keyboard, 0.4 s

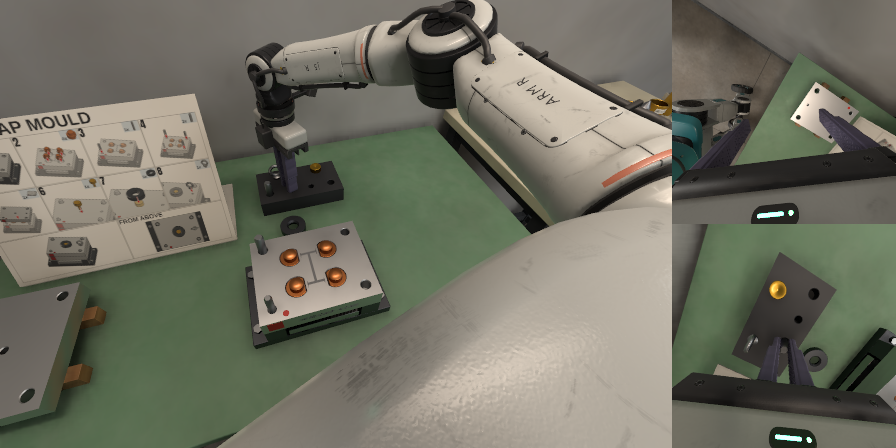R -110 465 509, 0 100 0, 61 0 -80, 15. L -442 255 -15, 0 100 0, -83 0 57, 128. Base. Head -34 50. Camera 526, 0 77 64, 100 0 0

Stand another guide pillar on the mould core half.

R> d1 r41 s2 q1 x15
